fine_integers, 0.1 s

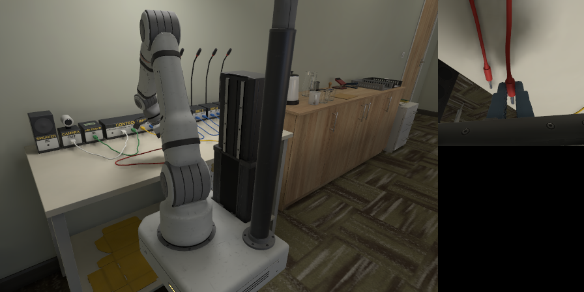R -133 -408 865, -37 21 -91, -50 -86 1, 11. Base. Camera 380 503 1301, -60 -70 -38, -77 64 3
-13342,-40786,86484,-28623,7774,6354,1118,0,0,0

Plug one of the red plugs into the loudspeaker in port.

-8451,-42142,87366,-29522,5309,6546,0,-6,0,0
